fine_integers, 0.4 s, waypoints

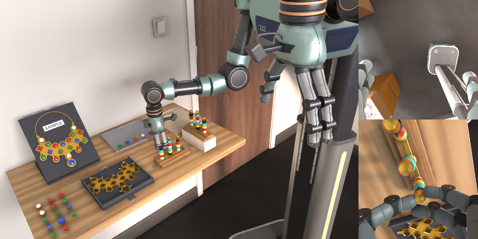R 473 -207 79, 0 0 -100, -8 100 0, 0, tips 0 -11 129, 12 14 131, -12 -2 126. L 349 385 495, 0 0 -100, 0 -100 0, 126, tips 0 75 145, 12 -74 147, -12 -74 147. Base. Camera 630 745 739, -22 -84 -49, -95 29 -8
47261,-20683,7934,1243,-31388,8,0,0,-1062,12924,1151,1415,13149,-1152,-240,12645,34894,38478,49529,31405,0,-33,12610,0,7514,14545,1151,-7407,14654,-1152,-7407,14654,0,0,0

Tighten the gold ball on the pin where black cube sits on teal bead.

47240,-20771,7873,-864,-31383,25,0,0,436,11922,1151,-586,12046,-1151,-733,12337,34926,38510,49516,31416,-1,-17,12610,0,7514,14545,1151,-7407,14654,-1152,-7407,14654,6,-3,-4
